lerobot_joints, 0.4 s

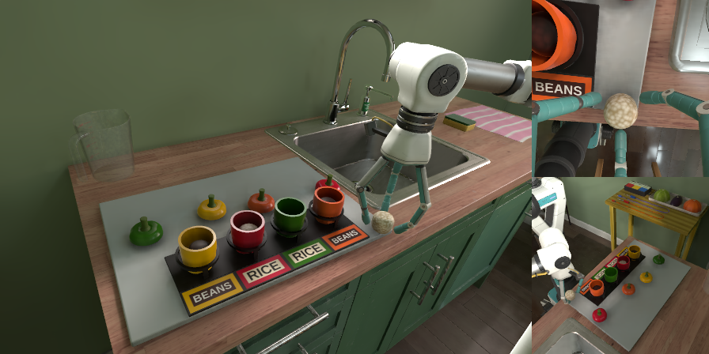R joints 92 58 -83 126 -87 96 -1, 371 -178 42, 0 0 -100, -36 -93 0, 54, tips 0 -33 200, 29 17 200, -29 17 200. Torso joints 322. Camera 54 297 444, 73 -43 -53, -48 -88 6
{"j1.pos": 92.0, "j2.pos": 58.4, "j3.pos": -82.5, "j4.pos": 126.0, "j5.pos": -87.0, "j6.pos": 95.9, "j7.pos": -1.1, "grip.pos": 31, "thumb_x.pos": 0.0, "thumb_y.pos": -33.2, "thumb_z.pos": 199.6, "index_x.pos": 29.2, "index_y.pos": 17.0, "index_z.pos": 199.7, "middle_x.pos": -28.9, "middle_y.pos": 17.1, "middle_z.pos": 199.8, "t1.pos": 321.6}

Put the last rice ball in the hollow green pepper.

{"j1.pos": 91.9, "j2.pos": 58.4, "j3.pos": -82.6, "j4.pos": 126.0, "j5.pos": -87.1, "j6.pos": 95.7, "j7.pos": -1.1, "grip.pos": 25, "thumb_x.pos": 0.0, "thumb_y.pos": -28.0, "thumb_z.pos": 199.6, "index_x.pos": 24.2, "index_y.pos": 14.0, "index_z.pos": 199.7, "middle_x.pos": -23.9, "middle_y.pos": 14.2, "middle_z.pos": 199.8, "t1.pos": 321.6}
